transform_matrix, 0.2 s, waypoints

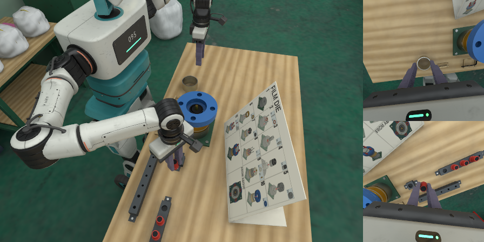R 456 -295 144, 0 0 -100, -37 -93 0, 22. L 339 200 188, 0 0 -100, 19 -98 0, 46. Base. Camera 641 -592 824, -28 54 -79, 90 43 -3
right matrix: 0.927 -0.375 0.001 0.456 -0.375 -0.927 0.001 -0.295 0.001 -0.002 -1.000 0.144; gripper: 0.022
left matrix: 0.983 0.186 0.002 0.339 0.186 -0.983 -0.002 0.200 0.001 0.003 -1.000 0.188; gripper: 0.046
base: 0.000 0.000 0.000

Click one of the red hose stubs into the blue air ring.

right matrix: 0.955 -0.297 0.001 0.451 -0.297 -0.955 0.001 -0.245 0.001 -0.002 -1.000 0.169; gripper: 0.000
left matrix: 0.983 0.186 0.002 0.339 0.186 -0.983 -0.003 0.200 0.001 0.004 -1.000 0.188
